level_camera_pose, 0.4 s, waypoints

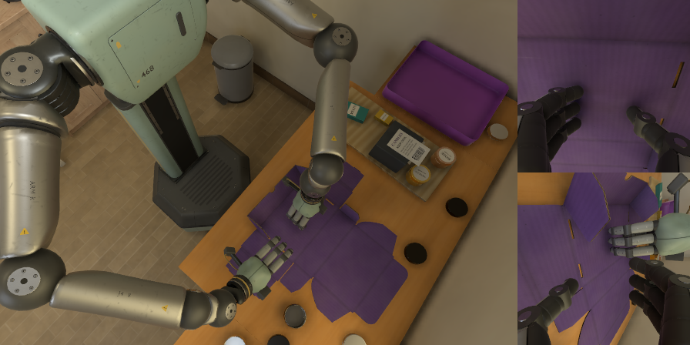R 50 871 97, 57 61 55, 44 -80 42, 62, tips 0 -41 145, 23 39 147, 0 39 147, -23 39 146. L 152 935 233, 5 100 -7, 71 2 70, 57, tips 0 38 145, 23 -33 146, 0 -37 147, -23 -36 147. Base. Camera 957, 0 93 36, 100 0 0
R512718274557561555544420542062t500500500i500500500m500500500r500500500 L538734308505600493571502570057t500500500i500500500m500500500r500500500 B500500500

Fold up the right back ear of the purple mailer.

R513724256557561555544421542063 L538738309508599493571499570056i500484505m500501500r500499500
